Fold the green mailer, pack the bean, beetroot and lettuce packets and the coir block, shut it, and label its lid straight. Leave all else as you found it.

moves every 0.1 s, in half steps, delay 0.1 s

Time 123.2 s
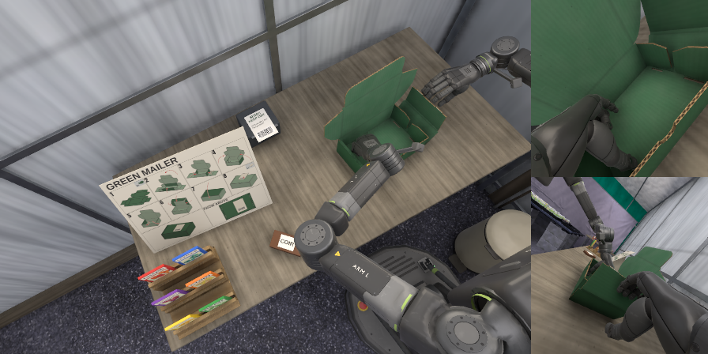C566 R612725403447581476425442468061t515509624i521585625m504585625r487585622l472588609e689687360 L560746371505600502524501403062t514507623i515402625m506456573r490459565l479460559e510691287

R438498465500492500500e482504504
R443502466503494497500e485498507
R448506468504496492500
R455510472506498487500
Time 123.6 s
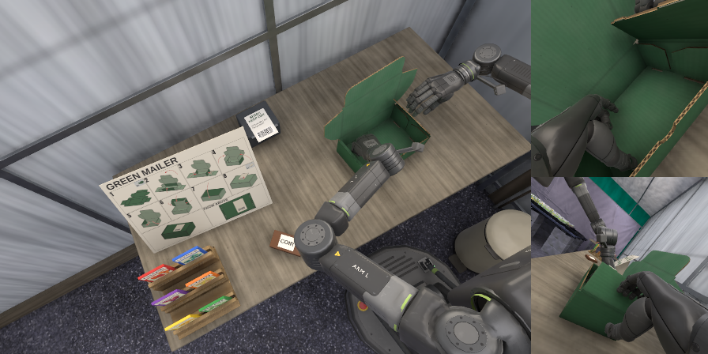C566 R600725396448581474427442464060t515509624i521584625m504585625r487585622l472588609e685688360 L560746371505600502524501403062t514507623i515402625m506456573r490459565l479460559e510691287

R460516475509498482500
R467518481512498477500
R472520486515496474500
R476518491518492471500
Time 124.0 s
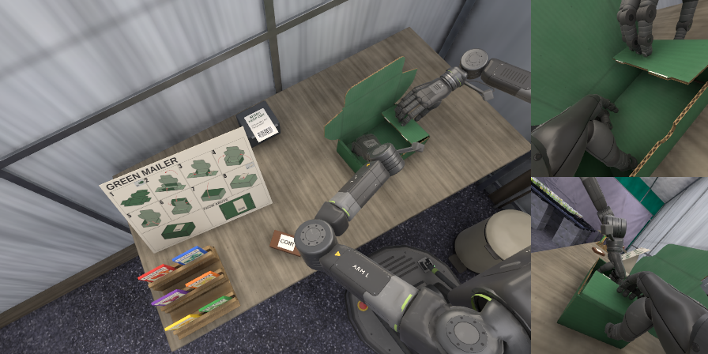C566 R593729392461589479421455459060t515509624i521585625m504584625r487585622l472588609e682687361 L560746371505600502524501403062t514507623i515402625m506456573r490459565l479460559e510691287

R482518495517488469500
R485516499517486469500
R489516504518484471500
R492516507519482473500e454470513
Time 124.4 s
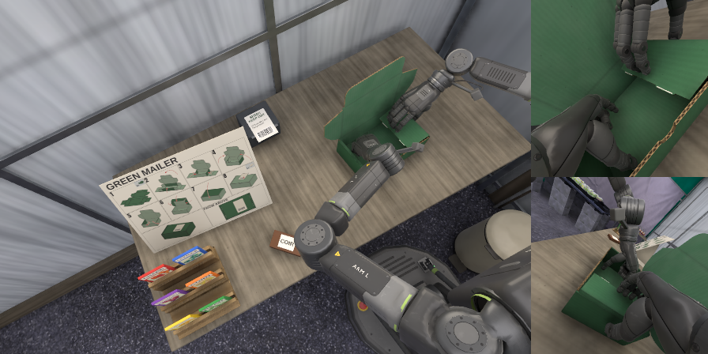C566 R590733392482598488418479447061t515509624i521585625m504585625r487585622l472588609e676683364 L560746371505600502524501403062t514507623i515402625m506456573r490459565l479460559e510691287

R494514506517484474500
R497508503512490484500
hold
hold
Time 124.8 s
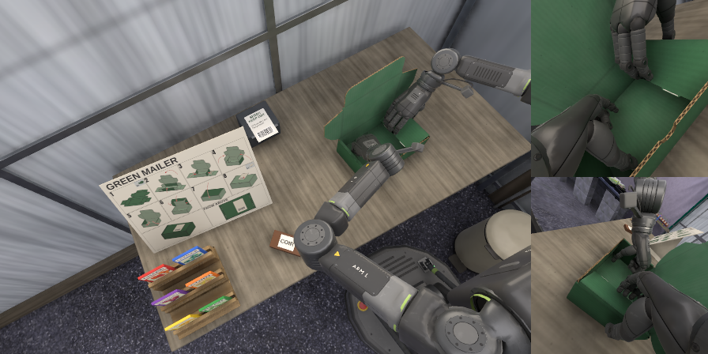C566 R589735393497600497421496438061t515509624i521585625m504585625r487585622l472588609e667678366 L560746371505600502524501403062t514507624i515402625m506456573r490459565l479460559e510691287

hold
R503504501501500497500t500505500r500495500l500496500
R505506503
R506508504t500505500r500495500l500496500
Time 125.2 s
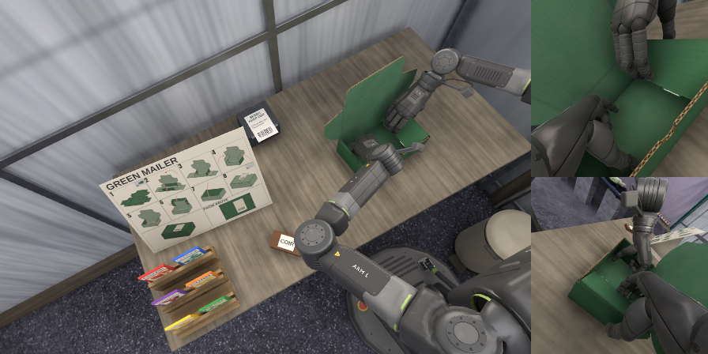C566 R590736393498600497421497438059t515511624i521585625m504585625r487583622l472585610e667678366 L560746371505600502524501403062t514507624i515402625m506456573r490459565l479460559e510691287

R506508504500502500500t500504500r500495500l500497500
R506508504502502499500t500504500r500495500l500496500
R508508504t500504500r500495500
R508508504t500503500r500501500l500497500
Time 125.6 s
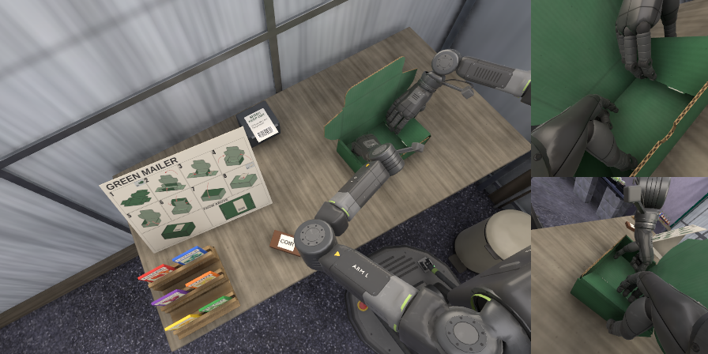C566 R591738394498600498421497439054t515516624i521585625m504585625r488578622l472580610e668678366 L560746371505600502524501403062t514507624i515402625m506456573r490459565l479460559e510691287

R508508504499502498500t500503500l500496500
R508508506501502497500t500503500
R506508504t500503500l500496500
R506508504t500503500l500496500
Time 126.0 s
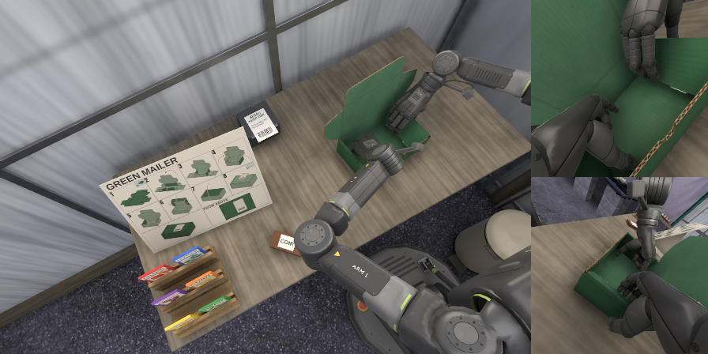C566 R592739395499600499420498439051t515520624i521586625m504585625r488580622l472576610e668679366 L560746371505600502524501403062t514507624i515402625m506456573r490459565l479460559e510691287

R508508504500502500500t500503500l500496500
R508508504501502497500t500503500l500496500
R508508504501502497500t500503500r500499500l500495500
R506508504t500503500l500498500
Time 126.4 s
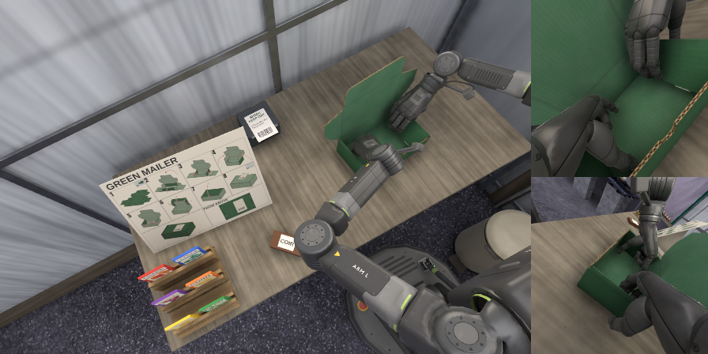C566 R594741396500600499420499440047t515523624i521585625m504585625r488580622l472572610e669680366 L560746371505600502524501403062t514507624i515402625m506456573r490459565l479460559e510691287

R506510504t500503500l501500500
R505506503t500503500
Rt500503500
R503504501499502498500t499503500l500500499
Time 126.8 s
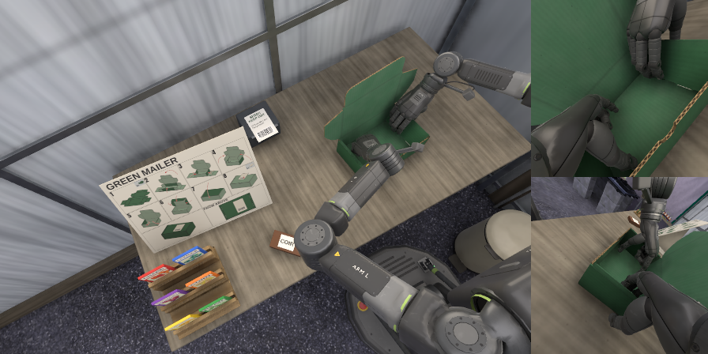C566 R594742397499600499420499440044t516526624i521585625m504585625r488580622l473573610e669680365 L560746371505600502524501403062t514507624i515402625m506456573r490459565l479460559e510691287

R503504501t499503500r500499500
Rt500503500
Rt500503500r500499500
Rt500503500r500499500l500500501
hold
Rt500502500r500499500
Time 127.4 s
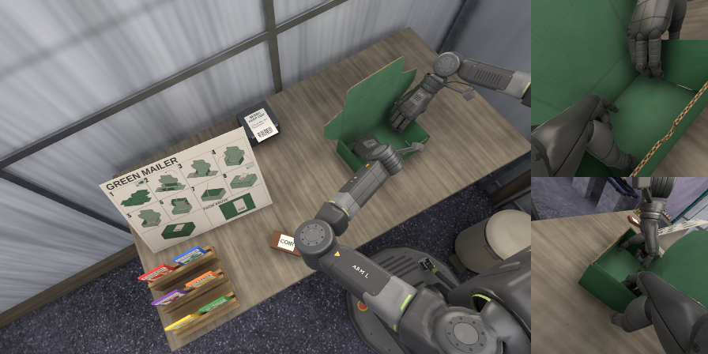C566 R594742397499600499419499441039t515532624i521586625m504585625r488581622l473574609e669680365 L560746371505600502524501403062t514507624i515402625m506456573r490459565l479460559e510691287

Rt500503500l499500500
Rr500499500l500501500
Rt500503500
Rt500503500r500499500
Rr500499500
Rt500503500l500501500
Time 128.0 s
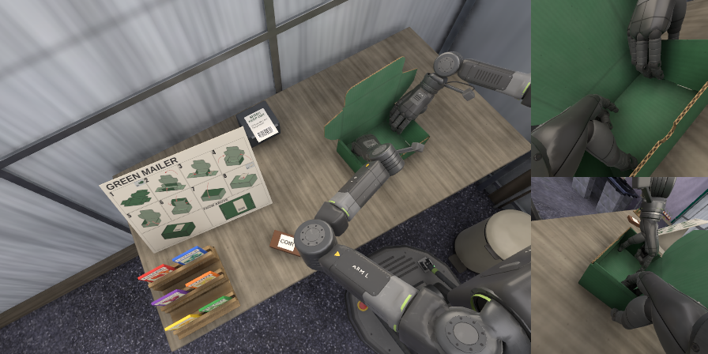C566 R595742397500600499419499441035t515536624i521586625m504585625r488581622l473576609e669680365 L560746371505600502524501403062t514507624i515402625m506456573r490459565l479460559e510691287

Rt500503500r500499500
hold
Rt500503500l500501500
Rr500499500 L500504494t500499501i500499500
Rt500503500 L500486494t500502500i500495499m500500501r500500501l500501501
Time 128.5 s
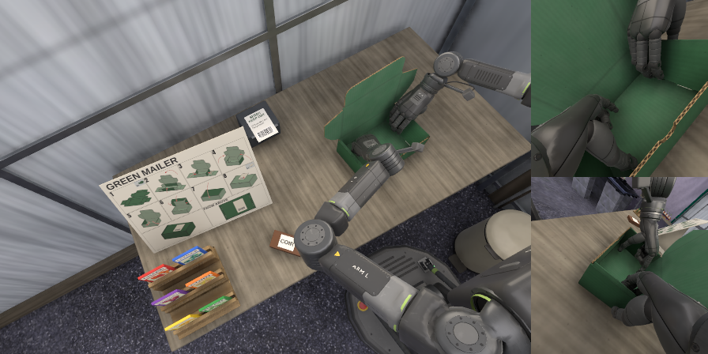C566 R595742397500600499419499441031t515540624i521586625m504585625r487582622l473577609e669680365 L560746371505600502524501403062t514507624i515402625m506456573r490459565l479460559e510691287

Rt500502499i500497500m500498500l500504500 L501466496t500506499i500494499
Rt501512495i500491500m500495500r500498500 L503446495t500506499i500494499m500500501e489472504
Rt502522489i500485499m500492499r500497500 L505434490e487466506
Rt503528485i499482498m500491498r500495499l499500500 L506428487e487464506
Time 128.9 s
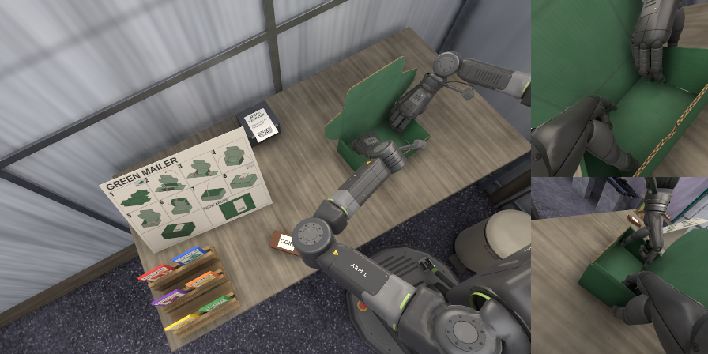C566 R595743397500600499419499441026t516543624i521584625m504584625r487581622l473581610e669680365 L560739370505600502524500403071t515512623i515395624m506457574r490459566l479461559e508686288

Rt503525487r500495499 L508428487
Rt503520490i499484498m500493499r500494499 L512432486501502502500
Rt503514493i500484498m500493499r500493499 L521452487502508506500
Rm500493499 L530468490505512509500
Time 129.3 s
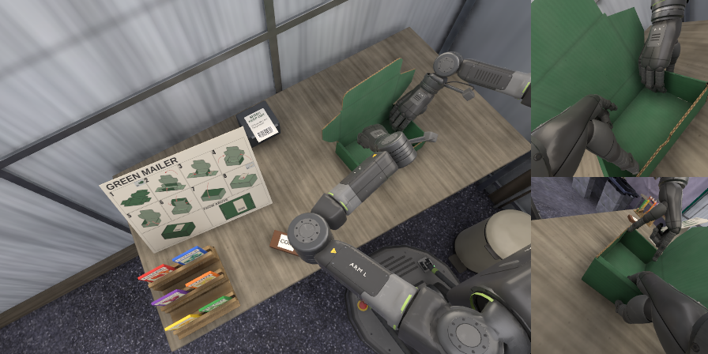C566 R595743397500600499419499441013t515553620i521581625m504580625r487579621l472580610e669680365 L562727368504600502524501403070t515512623i515396624m506457574r490459566l479461560e507682289

Rt503514493m500493499 L538484494506516513500
Ri499485498r501494499 L542494495509518514500
L546500494509520514500
L546502492509520514500
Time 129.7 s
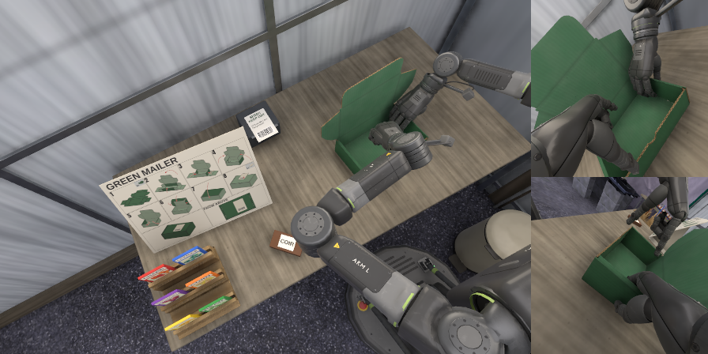C566 R595743397500600499419500441012t516551620i521579625m504578625r487576621l472580610e669680365 L569722367497600506513507401071t515512623i515396624m506457574r490459566l479461560e510680292

L544500492509520516500
L542500493509520516500e522492522
Ri500485497m501494498r500497500 L542500495509520514500
L544500494509520514500
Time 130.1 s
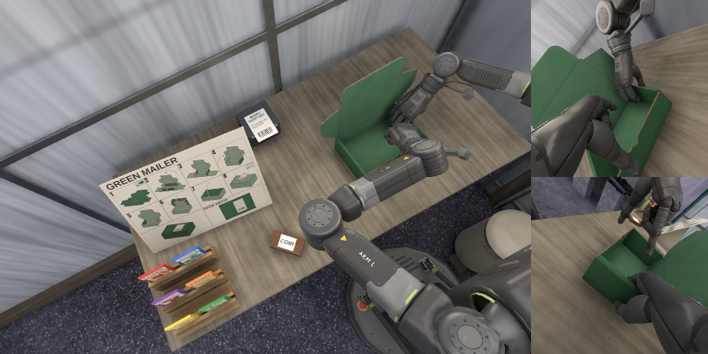C566 R595743397500600499419500441012t516551621i521579625m504578625r488575621l472580610e669680365 L578723366487598514497514401071t515512623i515396624m506457574r490459566l479461560e514680297

L546500492509518516500
Rt501515493r500499500 L544500492509518516500
L542500495509518514500
L544502499508518512500
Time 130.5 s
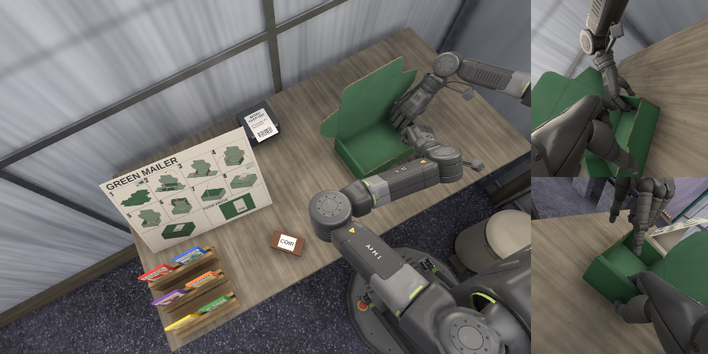C566 R595743397500600499419500441012t516551621i521579625m504577625r488575622l472580610e669680365 L588723366478595523480519404071t515512623i515396624m506457574r490459566l479461560e521679302

Rt501516493i499484497m500494499r500494499 L543506511506514511500e535496524
L544512526504510507500e542498526
L537518537
Ri500484497m500493498r500496499 L529524539
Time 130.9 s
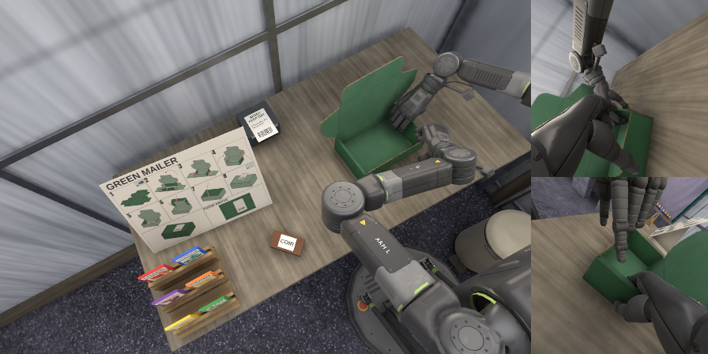C566 R595743397500600499419500441012t516551622i521578625m504577625r488574622l472580610e669680365 L596725369474592529471521407071t515512623i515396624m506457574r490459566l479461560e527679306

L515526535
L500526525
L494518513
hold
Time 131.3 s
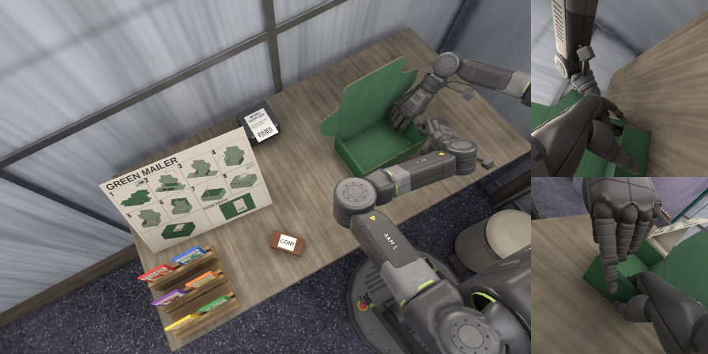C566 R595743397500600499419500441011t516551622i521578625m504577625r487574621l472580610e669680365 L600731377474592529470521407071t515512623i515396624m506457574r490459566l479461560e533682308

hold
hold
L496512499500506500500
L490528503500512500500
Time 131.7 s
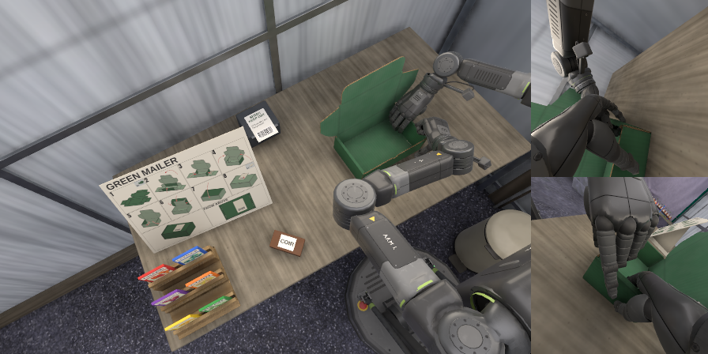C566 R595743397500600499419500441011t516551622i521578625m504577625r487574621l472580610e669680365 L600732377474592529470521407071t515512623i515396624m506457574r490459566l479461560e533682308

L490532501
L494528496e498510494
R499498496 L496526493e501508497
R499500498t501516493i500485497 L495534491
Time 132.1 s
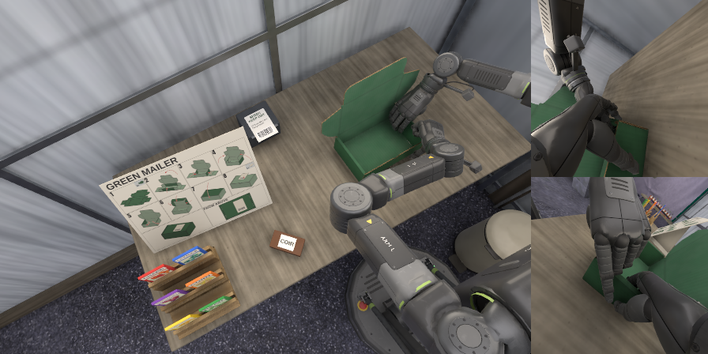C566 R595743397500600499419500441008t515552622i521575625m504574624r487572621l472580610e669680365 L598736378476592532465522409071t515512623i515396624m507456573r490459566l479461560e531684306

R499502498 L495540491
R499500498i500487497m500496499r500499500 L495544491
R499502498t502514494r500498500 L495546491m499501502
R497504499 L497548490
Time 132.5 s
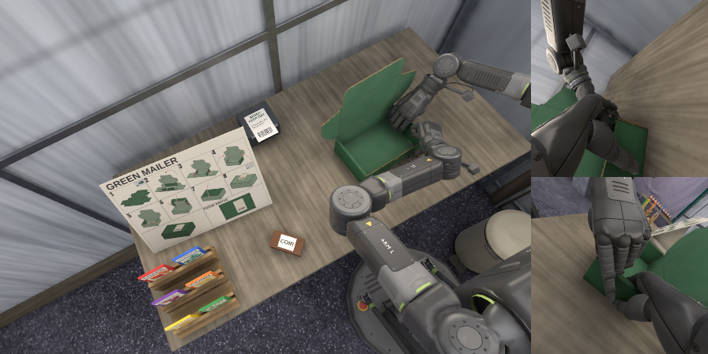C566 R595744397500600499419500441004t515554621i521573625m504573624r487572621l472580610e668681365 L598737379476591533465524409071t515512623i515396624m507455571r490459566l479461560e530685306

Rt503514494
R499504498t503515493m500496499 L497544490
Ri499486497r500497500 Lm499502504
Rt503517493i499484496m500494499r500496499 Lm499503504
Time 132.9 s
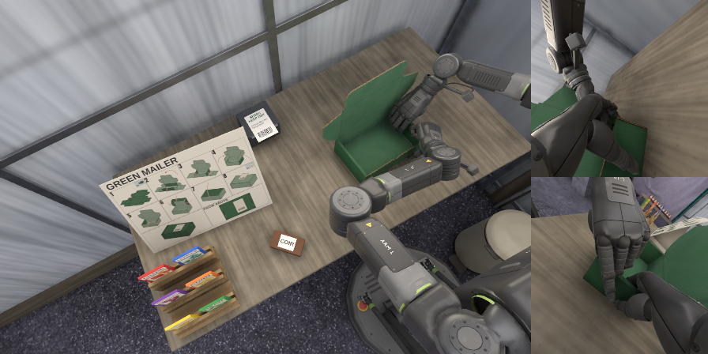C566 R595744397500600499419500441004t515554622i521573625m504573624r487571621l472580610e668681365 L598738379476591534466525409072t515512623i515396624m506454571r490459566l479461560e530686306

hold
Rt504518492 Lm499503505
Rt504519491 Lm499503505
L499534490t500496501i500505501m500502504
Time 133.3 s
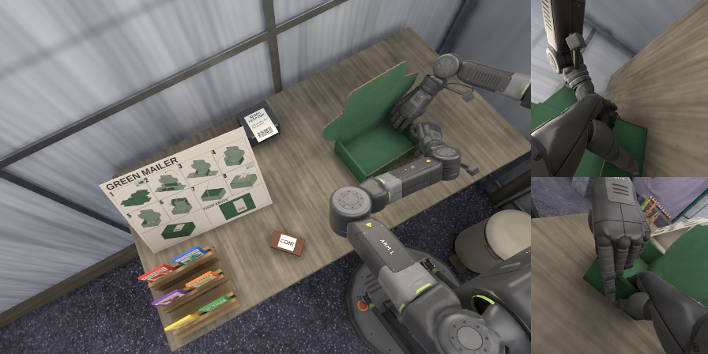C566 R595744397500600499419500441004t515553623i521573625m504572624r487570621l472580610e668681365 L598738379476591534466525409071t515512623i515396624m506455572r490459566l479461560e530686306

L499518492m500501503
L502500493t500496501i500504501
R500504500 L503484495t500496501i500498499m500501501
L504462492t500489502i500504501m500501498r500500499l500499499e499474509
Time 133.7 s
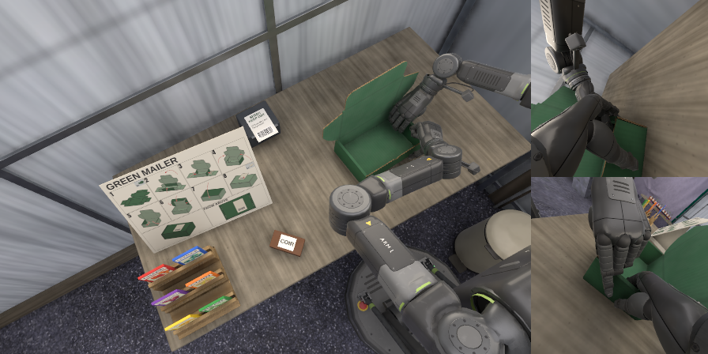C566 R595744397500600499419499441004t515554623i521573625m504572624r487570621l472580610e668681365 L598737378476592531466522409062t515508624i515405627m506456575r490459566l479461560e530685306

L505442488t500481503i500512502m500500497r500500497l501500497e495464510
L491438478t501478502i501517501m500500497l501500497e479464500
L465446469t500507499i500492498m500500501r500500501l500500501e458468486
L437456468t500505499i500492499m500500501r500500501l500500501e438472471
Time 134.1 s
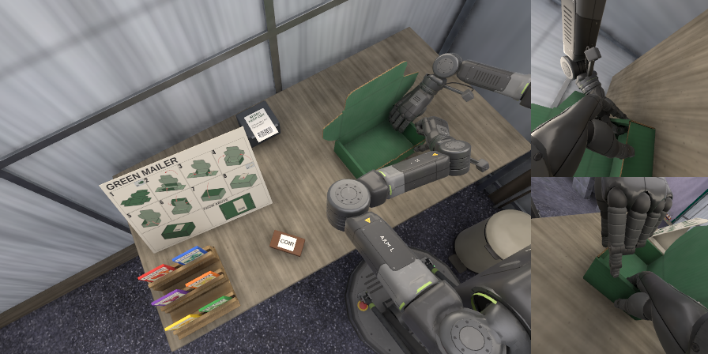C566 R595744397500600499420499441004t515554623i521573625m504572624r487570621l472580610e668681365 L597727375475592531465521409035t515488627i516419629m506457572r490459563l479461557e528679307

L417466470t500515497i499484497m500500502r500500502l500500502e425476457
L404474474497496497500r500500501l500500501e422474447
L400476482493494492500
L399478486490492488500
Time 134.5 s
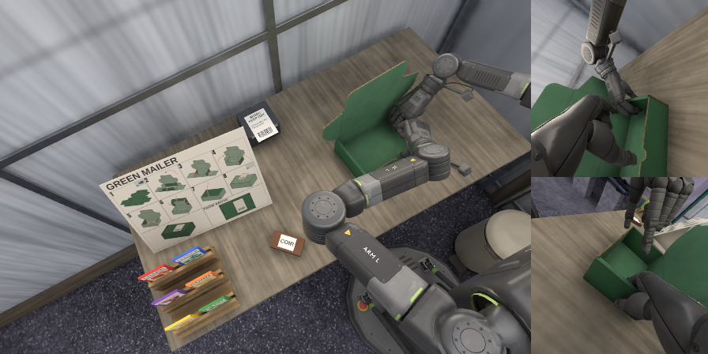C566 R595744397500600499419499441004t515553623i521573625m504572624r487570621l472580610e668681365 L580720369476593529467520408057t515503625i515405627m506457574r490460565l479461559e514674299

L398480489489490487500
L398480490489490487500t500501500
L394478492489490487500e450470436
L420482494493492490500
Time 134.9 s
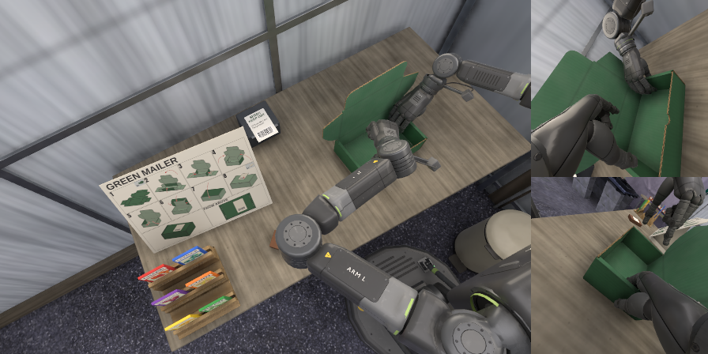C566 R595744397500600499419499441004t515553623i521573625m504572624r487570621l472580610e668681365 L558716367484596521475516405059t515505624i515405627m506457574r490459566l479461559e500670285

L461492496
hold
hold
hold
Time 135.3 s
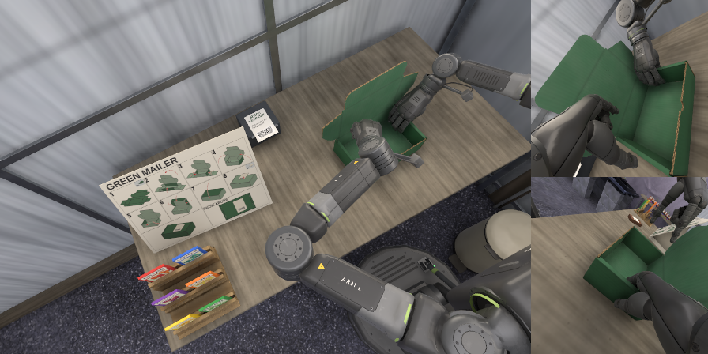C566 R595744397500600499419499441004t515554623i521573625m504572624r487570621l472580610e668681365 L551715366487597518478515404059t515505624i515405627m506457574r490459566l479461559e496666278

hold
hold
Rr501496499 L502500499
hold
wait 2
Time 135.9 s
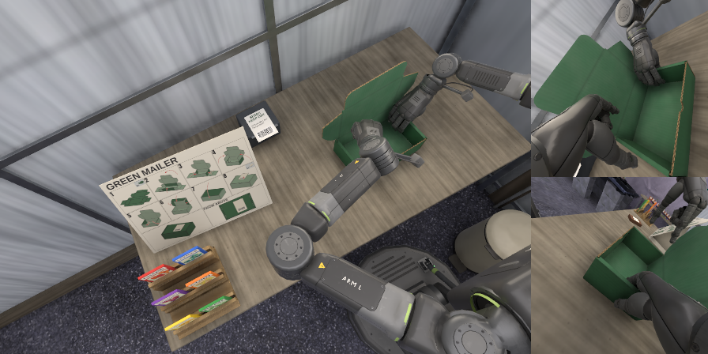C566 R595744397500600499419499441004t515554623i521573625m504572624r488570621l472580610e668681365 L551715367486597518478515404059t515505624i515405627m506457574r490459566l479461559e496666279

Rt501509496i500492498m500497499r500498499 L469492481499488496500
Rt500501500i500500501m500499500r499500500 L438486463499474490500
Rt500499500i500501500m500501500r500501500l500501500 L422484453500468487500
R501496497t500499500i500501500m500502500r500502500l500502500 L422482453500468487500
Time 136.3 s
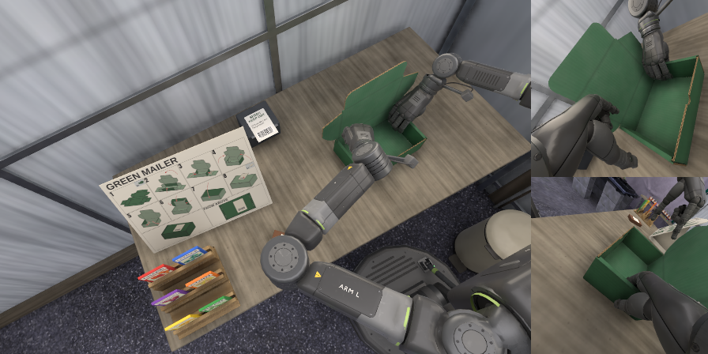C566 R594744397500600499419499441006t515552623i521574626m504572624r487571621l472580610e668681365 L541713361490598516493515401059t515505624i515405627m506457574r490459566l479461559e491667270

R502464499t500499500i500502500m500503500r500503500l500503500 L422484453500468487500e474488433
R502426499t500498500i500503500m500503500r500503500l500503500 L425484455500468487500
R504404499t500486500i500509500m500508500r500508500l500506500e520452510 L427484454499468490500
R508406498500504500500t500478501i500513500m500513501r500512500l500510498 L432482457499470490500
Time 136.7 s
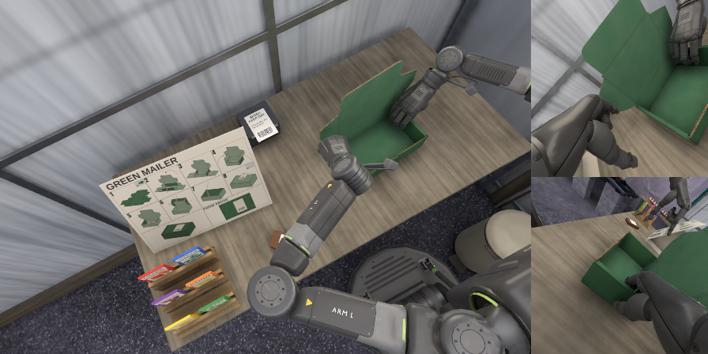C566 R594735397500600499419499441011t515550623i521577625m504576624r487574621l472584610e670678366 L527710353495599514515515402059t515505624i515405627m506457574r490459566l479461559e487665258

R518422496501510502500t500474501i500509500m500510501r500509501l501507499 L455488472500480494500
R530438497499518503500t499479501i500503500m500504501r500503500
R545450496497526503500t500487500i500498500m500498500r500498500
R553460494497530505500i500496500m500496500r500496500l500498501 L504498501
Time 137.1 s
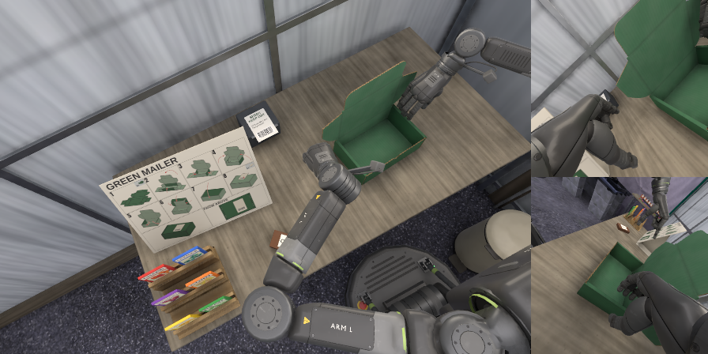C566 R599719397499600499414499449049t515523625i521587625m504586625r487583621l473591608e678670367 L519709348497599514527514405059t515505624i515405627m506457574r490459566l479461559e485664250

R554466491497532505500t500497500i500495500m500496500r500496500
R554464491497534505500i500495500m500496500r500496500l499498500
R554464491497534505500i500496500m500496500r500496500e576478474
R549466491497530505500i500496500m500495500r500496500l500496500
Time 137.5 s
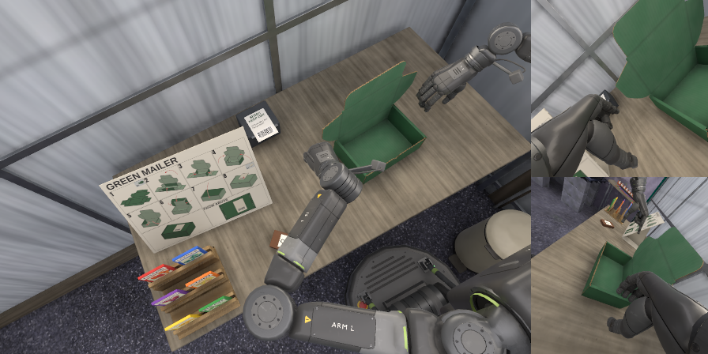C566 R610712395495600498405495471048t515519624i521581625m504581625r488579621l473588609e695668363 L519709348496599514526514405059t515505624i515405627m506457574r490459566l479461559e485664250

R532480494499518503500i500496500m500495500l500498500
Ri500495500m500496500r500499500l500496500
R500498500l500496500
R497498499l500495500
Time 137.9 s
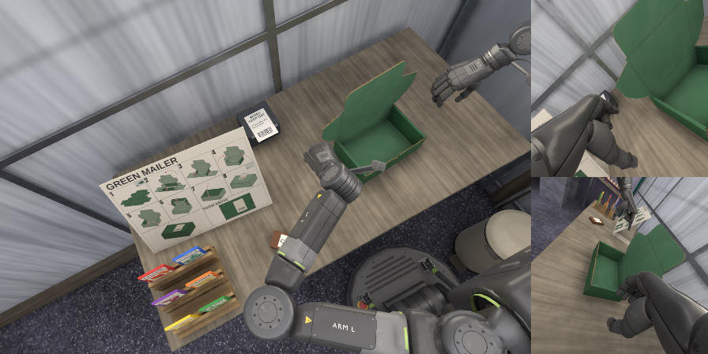C566 R615709395493600498402493482042t515518625i521576625m504576625r488576621l473584609e705665359 L519709348496599514526514405059t515505624i515405627m506457574r490459566l479461559e485664250

R499498498500500500500l500494500
Lm500500501
Lt500502500i502494498m500499512
Lt500504500i506491498m499490532
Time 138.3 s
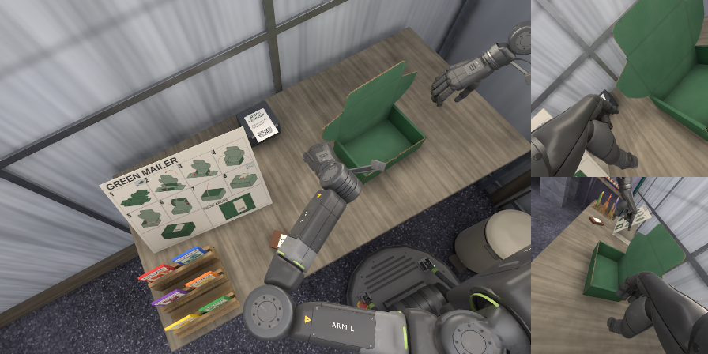C566 R615709395493600498402493482041t515519625i521575625m504575625r488576621l473578609e704665359 L519709348496599514526514405059t515505624i515405627m506457575r490459566l479461559e485664250

Lt500506499i507489498m499462547
Lt500505499i507491498m500441538
Lm501455519
Lm501473502
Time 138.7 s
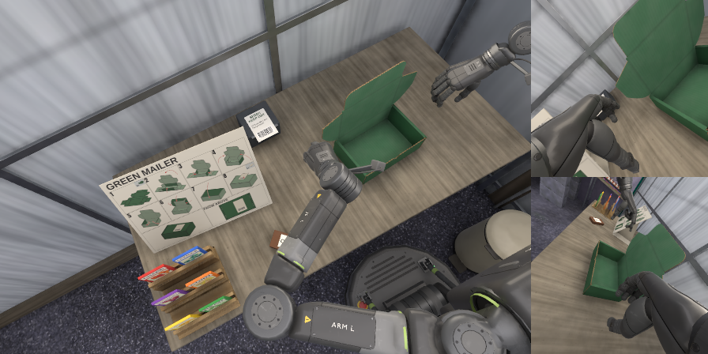C566 R615709395493600498402493482041t515519625i521575625m504575625r488576621l473578609e704665359 L519709348496599514526514405093t515511623i523395625m505412626r490459566l479461559e485664250

Lm501488499
hold
L485498480t500495501i500508501m500508500
L456500449500496500500t500489501i500514501m500512500
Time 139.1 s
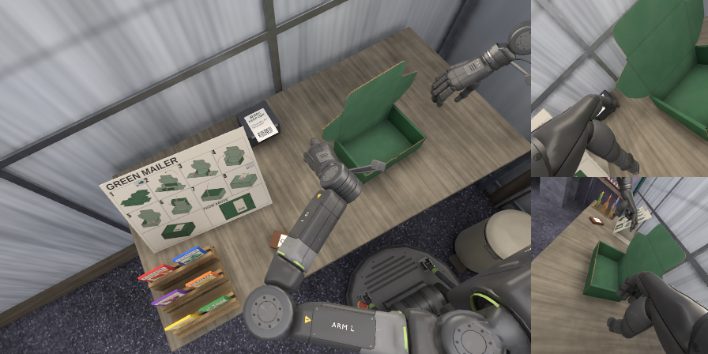C566 R615709395493600498402493482041t515519625i521575625m504575625r488576621l473578609e704665359 L519709348496599514526514405096t515512623i524395624m506394625r490459566l479461559e485664250

L433500423500494500500t500486501i500514500m500512500
L428500414499494498500t500487500i500511500m500511500
R499496496 L426498412497494499500t500488500i500512500m500512500
L427498416498494501500t500487500i500513500m500512500
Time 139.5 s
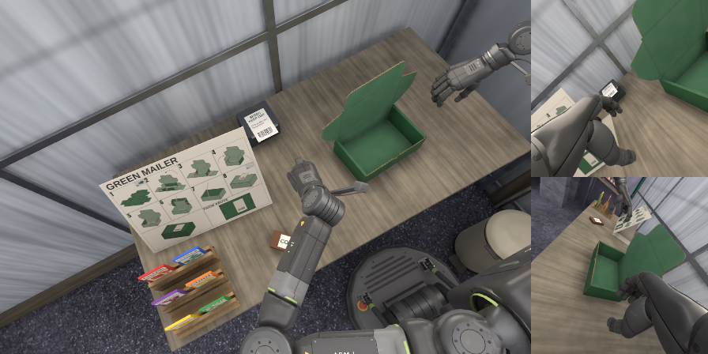C566 R615709394493600498402493482041t515519625i521575625m504575625r488576621l473578609e704665359 L506709332496599513530514406070t515496624i524412625m506411625r490459566l479461559e484662232

L430500418t500487500i500512500m500512500
L430500418500496500500t500490500i500505500m500505500
L430498418499494498500t500497500i500504500m500505500
L429500416497494499500t500498500m500503500
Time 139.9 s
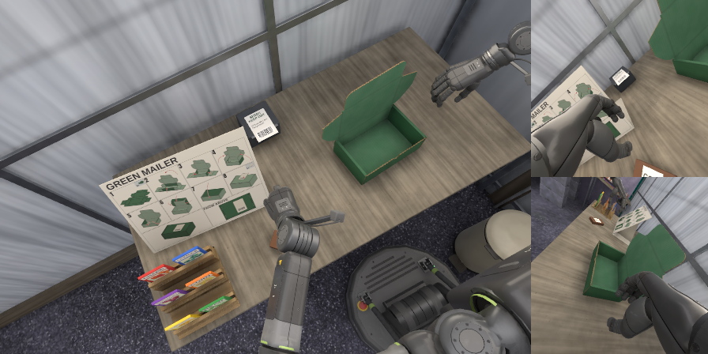C566 R615708394493600498402493482041t515519625i521575625m504575625r488576621l473578609e704665359 L490709315496599513533513407044t515482624i524424625m506423625r490459566l479461559e489659210

L430500418498494501500m500502500
L427498416498494501500t500491499i499505499m500505499r500500498l500500499e538488429
L430498418500494500500t500499500i500501500m500501500r500500501l501500500
L430500418500494500500i500499500
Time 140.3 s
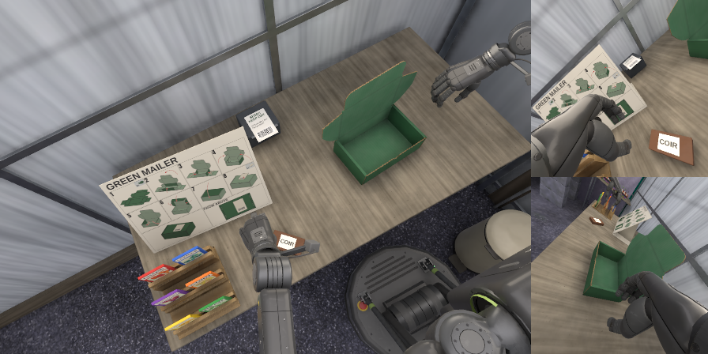C566 R615708394493600498402493482041t515519625i521575625m504575625r488576621l473578609e704665359 L475709297496599511537512408035t515478624i524428625m506427625r490459565l479461559e497655194

L430502419497494499500l500500501
L428500418497494499500t500501500m500499500
L430498419498494501500e528496468
L430500418498494501500e523506474
